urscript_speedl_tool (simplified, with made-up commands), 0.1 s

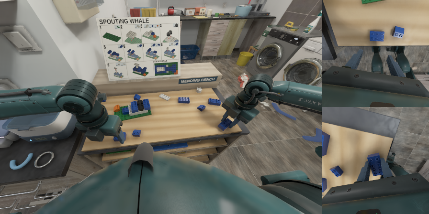R 310 417 279, 0 100 0, 53 0 -85, 30. L -180 369 175, 0 100 0, 99 0 -10, 70. Base. Head -7 48. Camera 464, 0 74 67, 100 0 0

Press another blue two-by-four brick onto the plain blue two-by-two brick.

right: speedl(in_tool([-0.144, -0.129, -0.087, 0.02, 0.00, 0.10]), a=5)
right: rq_move(255)
left: speedl(in_tool([0.000, 0.000, 0.000, 0.00, 0.00, 0.00]), a=5)
left: rq_move(92)
set_base([0.000, 0.000, 0.00])
set_head([0.00, 0.00])
